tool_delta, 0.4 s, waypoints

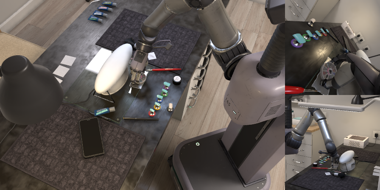R -1 868 720, -5 100 2, -43 -1 -90, 51, tips 13 6 104, 20 69 105, 5 70 105, -9 36 47. Camera 886, 1 81 59, 100 -1 0

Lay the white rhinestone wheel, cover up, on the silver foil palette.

R500501494500500500521t500490500i500513500m500511500r500498507
